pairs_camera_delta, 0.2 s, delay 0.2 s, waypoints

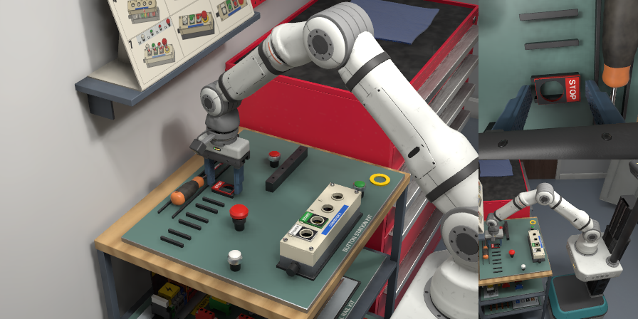R -33 55 1698, 2 84 55, -86 -26 44, 62. Base. Camera 1799, -3 -84 -54

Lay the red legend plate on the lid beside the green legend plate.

position x=+0 y=+2 z=+1 rotation rx=+0.0 ry=+0.0 rz=+0.1 grip=-14 | base forward=+0 left=+0 turn_left=+0.0
